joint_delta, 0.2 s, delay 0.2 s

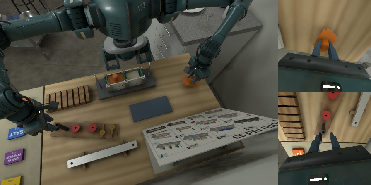R joints 125 64 -124 89 -76 88 -85, 470 -415 134, 1 0 -100, 97 26 1, 34. L joints 118 60 -122 119 -82 77 -34, 396 264 63, 1 1 -100, -100 -2 -1, 25. Torso joints 392. Base. Camera 692 -110 669, -44 12 -89, 28 96 -1

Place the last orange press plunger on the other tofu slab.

L588399586527639565665476 B500500500
